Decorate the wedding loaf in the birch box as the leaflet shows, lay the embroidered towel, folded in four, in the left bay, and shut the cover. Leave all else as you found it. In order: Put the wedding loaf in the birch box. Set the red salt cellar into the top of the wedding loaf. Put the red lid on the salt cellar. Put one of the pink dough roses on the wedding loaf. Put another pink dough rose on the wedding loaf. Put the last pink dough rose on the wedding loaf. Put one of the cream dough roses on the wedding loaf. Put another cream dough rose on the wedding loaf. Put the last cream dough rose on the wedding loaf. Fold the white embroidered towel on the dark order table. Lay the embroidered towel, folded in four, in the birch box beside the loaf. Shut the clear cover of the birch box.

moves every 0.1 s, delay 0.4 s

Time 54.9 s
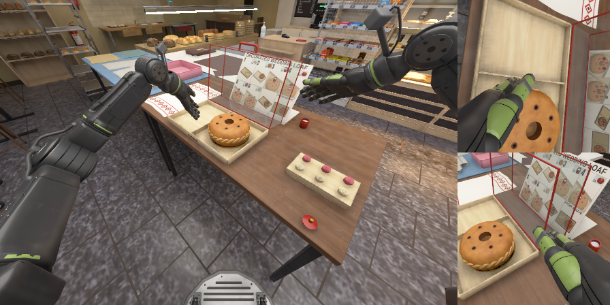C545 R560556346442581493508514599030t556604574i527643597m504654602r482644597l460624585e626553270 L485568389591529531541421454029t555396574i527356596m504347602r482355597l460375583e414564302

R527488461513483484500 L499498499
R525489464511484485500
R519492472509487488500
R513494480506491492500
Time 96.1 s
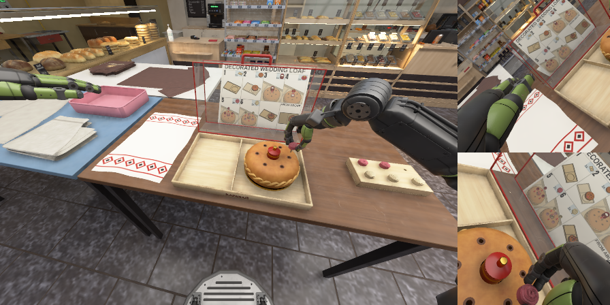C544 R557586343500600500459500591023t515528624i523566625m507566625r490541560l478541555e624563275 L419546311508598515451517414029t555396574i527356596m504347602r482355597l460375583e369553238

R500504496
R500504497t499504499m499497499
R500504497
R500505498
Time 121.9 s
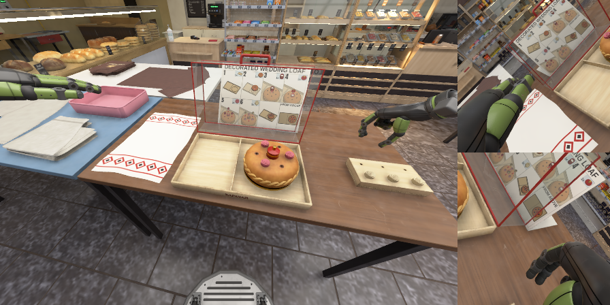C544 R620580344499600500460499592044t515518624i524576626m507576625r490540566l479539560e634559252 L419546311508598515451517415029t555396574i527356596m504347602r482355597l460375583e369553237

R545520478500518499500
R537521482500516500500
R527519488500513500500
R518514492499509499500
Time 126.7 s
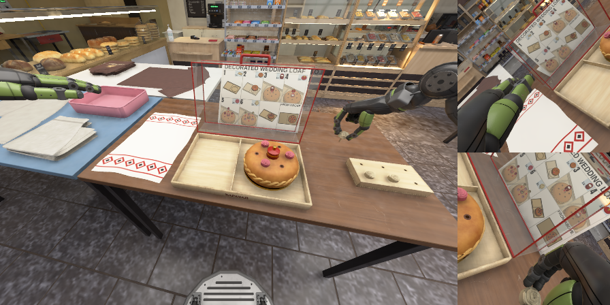C544 R594578348500600500457500590023t515527624i523563625m507566626r490541561l479540555e631560263 L419546311508598515451517414029t555396574i527356596m504347602r482355597l460375583e369553238

R441500498500506500500
R441500498500505500500i500498499
R446501498500505500500
R453502497500505500500
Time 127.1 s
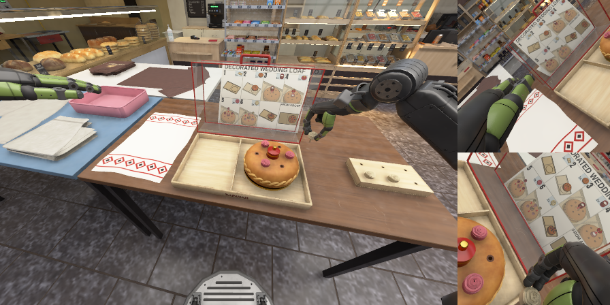C544 R568578347500600500464500593023t515527624i523563625m507566626r490541561l479540555e625561274 L419546311508598515451517414029t555396574i527356596m504347602r482355597l460375583e369553238

R464505498
R473510498
R482514499501501501500
R487515499
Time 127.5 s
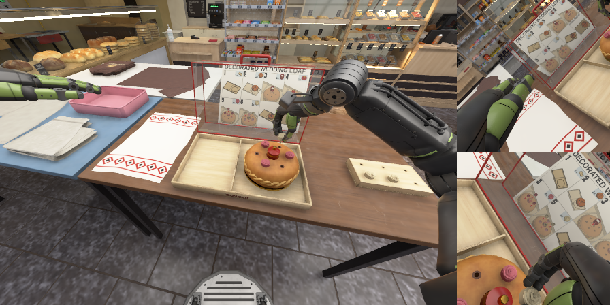C544 R546579347500600500471500596022t515527624i523562625m507566626r490542560l479540555e613560289 L419547311508598515451517414029t555396574i527356596m504347602r482355597l460375583e369553237

R493510499500500500500
hold
R500500499
hold
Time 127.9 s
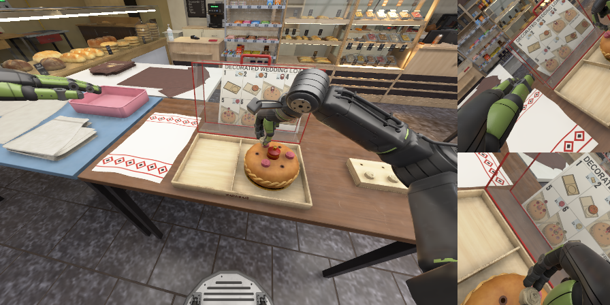C544 R531582346500600500475500597022t515527624i523562625m507566625r490542560l479540555e604562296 L419547311509598515451517414029t555396574i527356596m504347602r482355597l460375583e369553237

hold
hold
R502499498t499503499i500499500
R503499498
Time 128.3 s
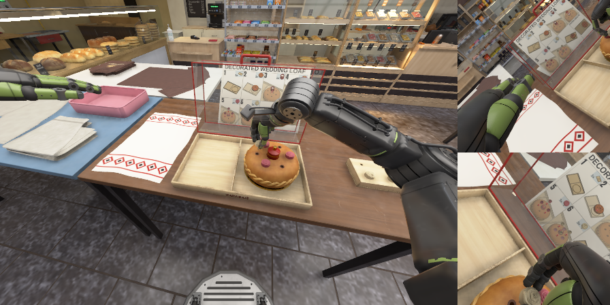C544 R528586346500600500475500597022t515527624i523562625m507566625r490542560l479540555e603563297 L419547311509598515451517415029t555396574i527356596m504347602r482355597l460375583e369553237

R504499498
hold
hold
hold
R500499498
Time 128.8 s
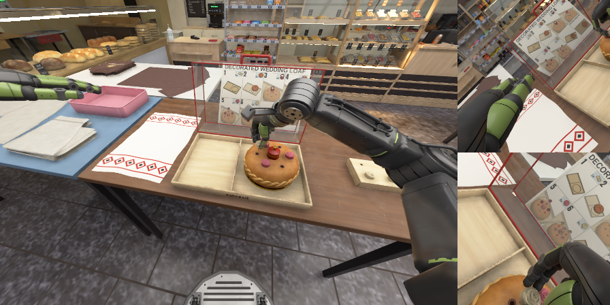C544 R529586346500600500475500597022t514527623i524562625m507566625r490542560l479540555e603563297 L419547311509598515451517414029t555396574i527356596m504347602r482355597l460375583e369553237

R499501498
R499503497
R498505497t501503500m499498499e500499500
R498504497
R499503498
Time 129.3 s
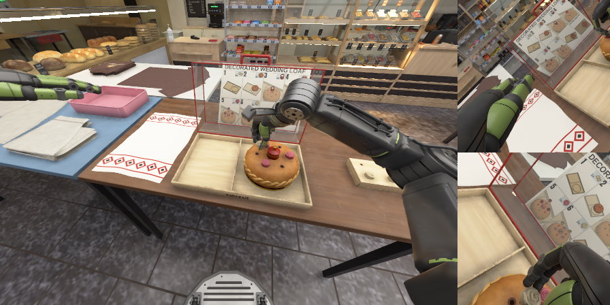C544 R529586346500600500475500597022t514527623i524562625m507566625r490542560l479540555e603564296 L419547311509598515451517414029t555396574i527356596m504347602r482355597l460375583e369553237

R499504498
R499505498
R500505498
R501505499
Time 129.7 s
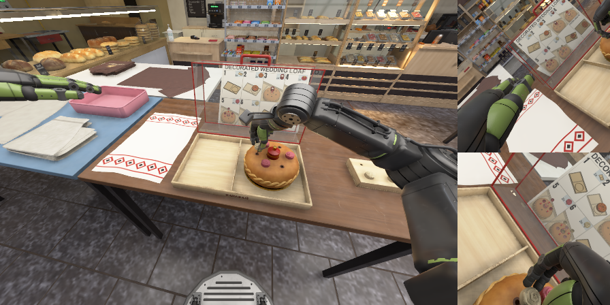C544 R528588345500600500475500597022t515527624i524562625m506566625r490542560l479540555e603564296 L419547311509598515451517414029t555396574i527356596m504347602r482355597l460375583e369553237

R502505499
R502505499
R501504499
R501504499
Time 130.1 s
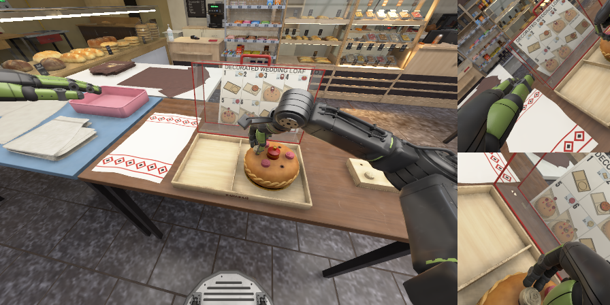C544 R527591345500600500475500597022t515527624i524562625m506566625r490542560l479540555e603565296 L419547311509598515451517414029t555396574i527356596m504347602r482355597l460375583e369553237

R501505499
R501505499
R501503499
hold
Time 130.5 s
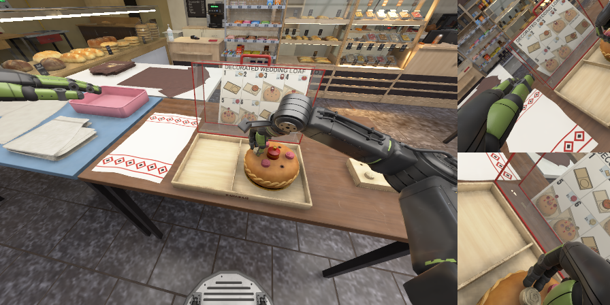C544 R527593345500600500475500597022t515527624i524562625m506566625r490542560l479540555e603566296 L419547311509598515451517414029t555396574i527356596m504347602r482355597l460375583e369553237

hold
hold
hold
Rt500503500m501499500
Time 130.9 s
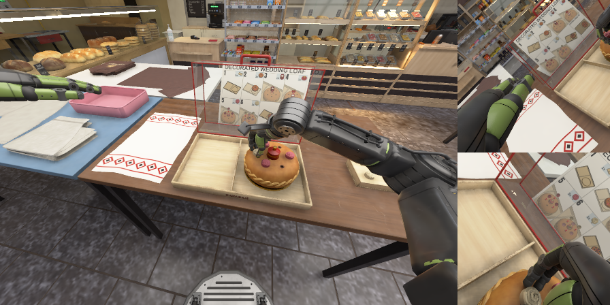C544 R527595345500600500475500597022t515527624i524562625m506566625r490542560l479540555e604567296 L419547311509598515451517414029t555396574i527356596m504347602r482355597l460375583e369553237

Rt500501500m500499500
Rt500499500i500501500m500501500
Rt500497500i500503500m499503500
Rt500495500i500505500m500505500
Rt500496500
Rt500498500i500506500r500500502l500500502
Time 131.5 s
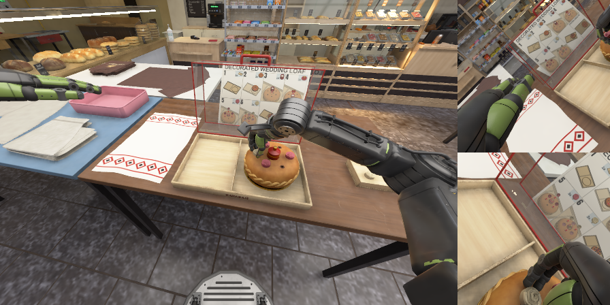C544 R527595345500600500475500597022t515527624i524562625m506566625r490542560l479540555e604568296 L419547311509598515451517414029t555396574i527356596m504347602r482355597l460375583e369553237

Rr500499503
Rr500498503
R501491499r500499503l500500502
R502480499
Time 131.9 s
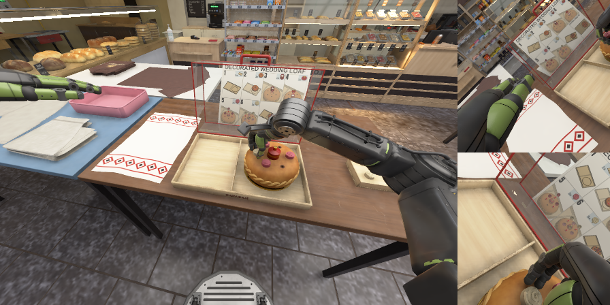C544 R527595345500600500475500597031t514523624i524566625m506570625r490542560l479540555e604568296 L419547311509598515451517414029t555396574i527356596m504347602r482355597l460375583e369552237

R507470499r500500502
R514465499t501498500i500503500m500503500l500500501
R530469500500498500500t501495500i500506500m500505500
R546479501500494500500l500499501
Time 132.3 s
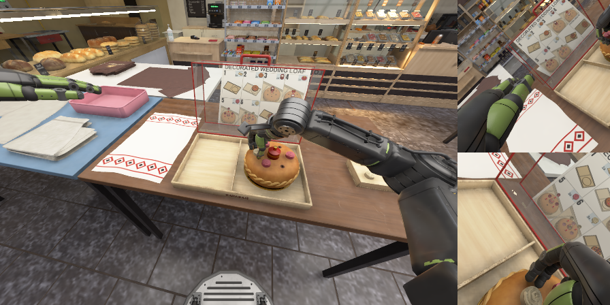C544 R527594345500600500475500597034t514522624i524571625m506571625r490540564l478540557e603567296 L419547311509598515451517414029t555396574i527356596m504347602r482355597l460375583e369553237

R556489502500491500500t500497500l501499501
R560495502500490500500
R560498501500490500500
R559499501500490500500e527498464
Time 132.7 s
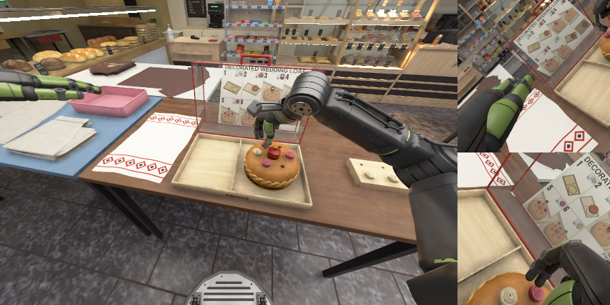C544 R531583345500600500474500597036t515521624i524572625m506573625r490540566l478540558e607561294 L419547311509598515451517414029t555396574i527356596m504347602r482355597l460375583e369553237

R559498502500490500500
R559498502500490500500
R559499502500489500500
R560499501500489500500
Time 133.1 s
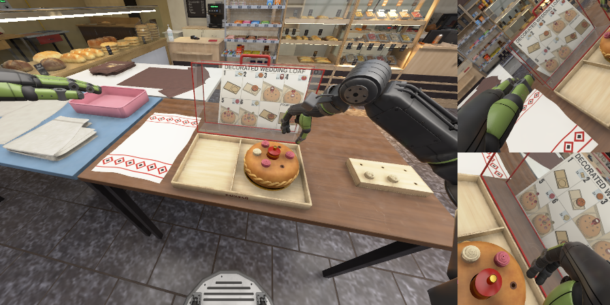C544 R555578346500600500462500593044t515518624i524577625m506576626r490540566l479539559e621562279 L419547311508598515451517415029t555396574i527356596m504347602r482355597l460375583e369553237

R560500500500491500500
R559501498500493499500
R557504494500497499500
R556509489500502500500
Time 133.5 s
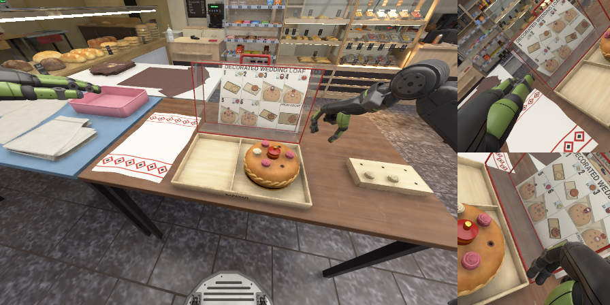C544 R583578347500600500447500585044t515518624i524577625m506576626r490540566l479539559e629561267 L419546311509598515451517415029t555396574i527356596m504347602r482355597l460375583e369553237

R554514483500508500500
R551518477500513499500
R548520474500517499500
R545522472500519499500
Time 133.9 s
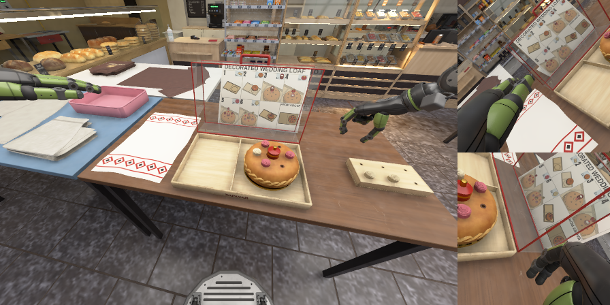C544 R608579346500600500439500579044t515518624i524577625m506576626r490540566l479539559e631560261 L419546311508598515451517415029t555396574i527356596m504347602r482355597l460375583e369553237

R539523475500518500500
R532524479500516500500
R523522485500513500500
R514517491500509499500
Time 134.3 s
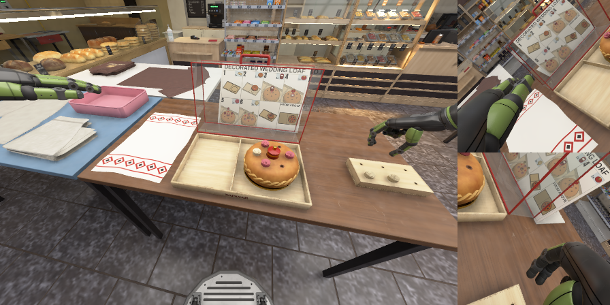C544 R631587338500600500454500589044t515518624i524577625m506576626r490540566l479539559e635559247 L419546311508598515451517415029t555396574i527356596m504347602r482355597l460375583e369553237

R507510496500505499500
R502504498
hold
R499499500500500500500
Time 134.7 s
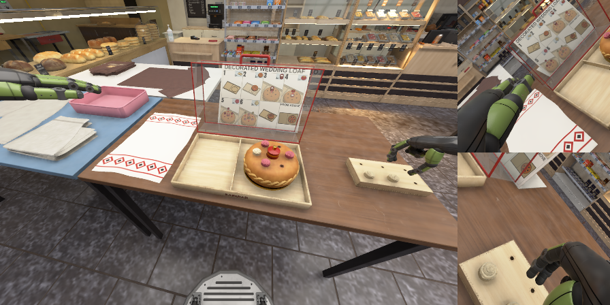C544 R645597329499600500476500597044t515518624i524577625m506576626r490540566l479539559e637553233 L419546311508598515451517415029t555396574i527356596m504347602r482355597l460375583e369553238

hold
R498506499
R496516497
R497522497
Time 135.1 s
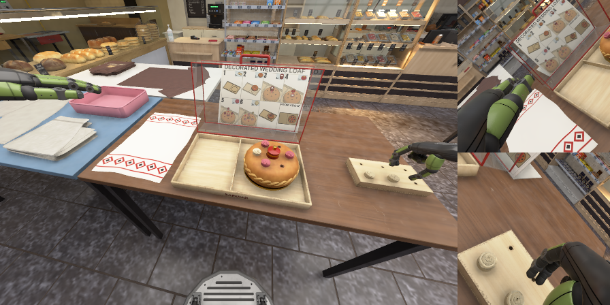C544 R647600327500600500481500598044t515518624i524577625m506576626r490540566l479539559e637552232 L419546311508598515451517415029t555396574i527356596m504347602r482355597l460375583e369553238

R498520498t500503500i500499500m500497499
R499513499t500512500i500489500m500488499
R500505500t500512500m500488500
Rt500510500i500489500m500490500
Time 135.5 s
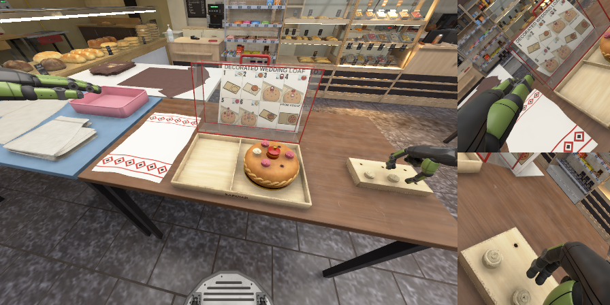C544 R646603327500600500481500598044t515518624i524577625m506576626r490540566l479539559e637552231 L419546311508598515451517415029t555396574i527356596m504347602r482355597l460375583e369553238

Rt500503500i500496500m500502500
Rt500500499i500501500m500498499
R499499500t500504499i499500500m500496499r500501499l500500499
R499492500t500503499m500495499r500500497l500500498
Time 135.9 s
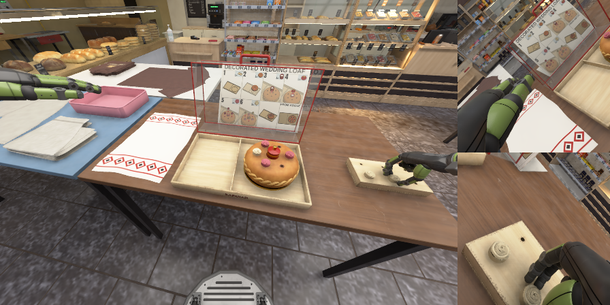C544 R646609326500600500481500598025t515527624i524567625m506568626r490540566l479539559e637552231 L419546311508598515451517415029t555396574i527356596m504347602r482355597l460375583e369553238

R499481500i500499500l500500497
R498473502500499500500r500500497
R495470504500497500500l500501498
R485469512500491500500t500504499r499501498
R474467521500485500500
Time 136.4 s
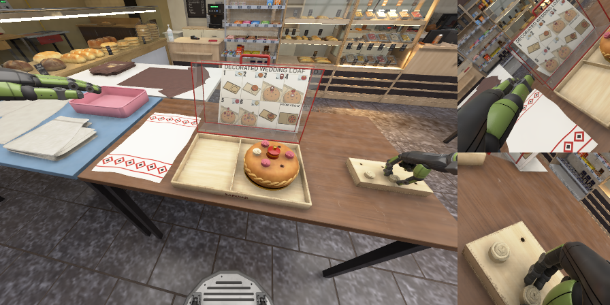C544 R646608326500600500481500598024t515528624i523566625m506567626r490540565l479539558e637552231 L419546311508598515451517415029t555396574i527356596m504347602r482355597l460375583e369553238

R463469528499481500500
R456472530499480500500e494514546
R450475528500479500500e491508545 Le500500500
R447476524500479500500e489503542
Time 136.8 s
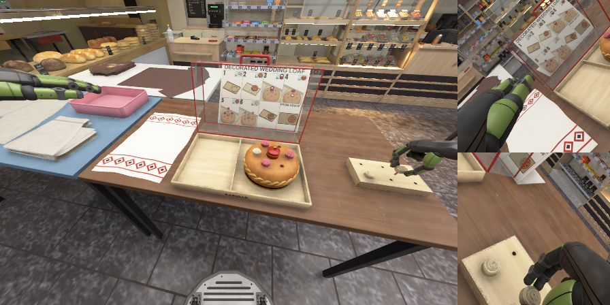C544 R643596329500600500474500597023t515528624i524565625m506567626r490540562l479540556e637553233 L419546311508598515451517415029t555396574i527356596m504347602r482355597l460375583e369553238

R444481516500479500500e488503537
R442485508500480500500i500499500m500496499r500501499l500500499
R440492499500481501500
R440496491500483501500
